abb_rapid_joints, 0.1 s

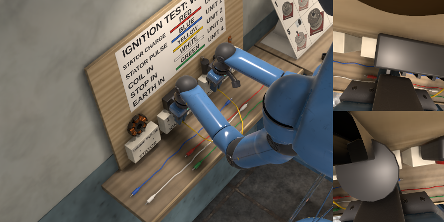R joints -9 22 80 -3 -87 9, 618 -136 945, 28 0 -96, 0 -100 1, 11. L joints -17 26 75 -4 -86 16, 620 69 945, 26 0 -96, -1 -100 0, 11. Torso joints 780. Base. Camera -298 869 2397, 51 -41 -75, -73 -67 -12
T_ROB_R: MoveAbsJ [-9.4,22.5,79.9,-2.8,-86.8,9.1], vmax, fine, tool0;
T_ROB_R: g_MoveTo 10.7;
T_ROB_L: MoveAbsJ [-16.7,26.0,74.6,-4.1,-86.4,16.0], vmax, fine, tool0;
T_ROB_L: g_MoveTo 11.1;
Set_torso [779.9];
Set_base [0.0,0.0,0.0];

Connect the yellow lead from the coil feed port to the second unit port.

T_ROB_R: MoveAbsJ [-9.5,20.9,82.4,-3.2,-85.7,9.2], vmax, fine, tool0;
T_ROB_R: g_MoveTo 0.0;
T_ROB_L: MoveAbsJ [-16.8,24.9,76.6,-4.3,-86.2,16.1], vmax, fine, tool0;
T_ROB_L: g_MoveTo 0.4;
Set_base [1.2,0.0,0.0];
